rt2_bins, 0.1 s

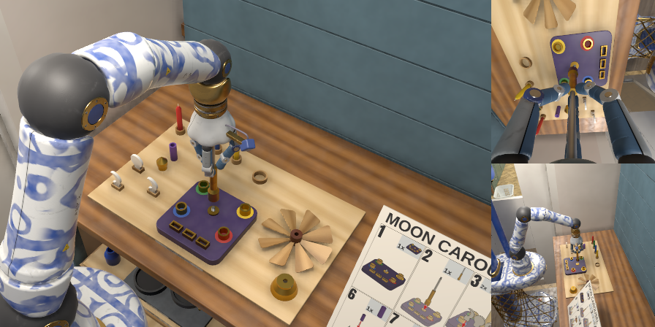R 483 12 178, 1 0 -100, -82 57 -1, 11, tips 0 -14 147, 11 6 147, -11 7 146. Camera -69 -437 921, 58 39 -72, 58 -81 3

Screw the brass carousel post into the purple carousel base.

0 128 128 128 129 128 129 255 128 128 128 128 128 128 128 128 128
